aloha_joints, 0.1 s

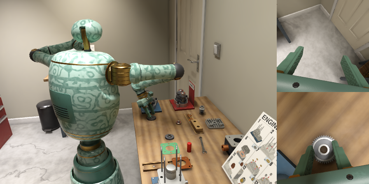R joints 95 36 -120 130 105 -114 44, 332 -235 32, 4 -44 -90, -100 -6 -1, 38. L joints 46 96 -23 126 -123 72 16, 482 413 306, 70 -3 -72, -4 -100 -1, 79. Torso joints 297. Base. Camera -711 -938 691, 74 56 -37, 59 -81 -6
[0.797, 1.670, -0.403, 2.199, -2.147, 1.256, 0.284, 0.72, 1.650, 0.636, -2.103, 2.261, 1.825, -1.998, 0.760, 0.34, 0.297, 0.000, 0.000, 0.000]

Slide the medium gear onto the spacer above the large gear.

[0.797, 1.671, -0.403, 2.199, -2.146, 1.255, 0.284, 0.72, 1.636, 0.632, -2.107, 2.251, 1.807, -1.995, 0.761, 0.34, 0.297, 0.000, 0.000, 0.000]
